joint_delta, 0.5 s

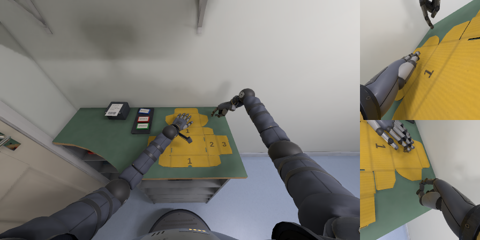R joints 51 28 -29 55 58 -75 -40, 664 -298 893, -11 -10 -99, 72 68 -14, 0, tips 33 78 95, 29 110 121, 5 40 64, -10 38 59, -22 37 54. L joints 28 2 -40 77 1 -44 12, 628 -39 836, 33 -4 -94, -81 50 -31, 30, tips 55 -104 74, 27 -144 97, 4 -153 102, -18 -145 97, -40 -123 85. Torso joints 751. Base. Head -2 47. Camera 130 -3 1462, 68 -3 -73, -4 -100 0

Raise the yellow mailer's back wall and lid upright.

R493485497473494525487500t500500500i500500500m500500500r500500500l500500500 L491491499428483573507500t500500500i500501501m501500500l500500500 B500500500
